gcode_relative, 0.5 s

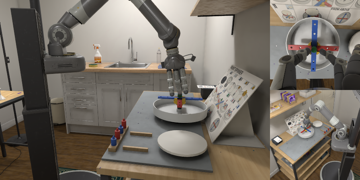R 587 -342 161, 16 -15 -98, -55 -83 4, 29, tips 0 -27 176, 30 124 157, 0 25 178, -30 124 158. Base. Camera 33 -1181 416, 34 91 -25, 93 -36 -2

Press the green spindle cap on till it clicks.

G91 G1 X1.2 Y-0.7 Z4.8 A2.9 B0.4 C0.1 S29.7
M100 (index) 0.0 1.2 -1.3
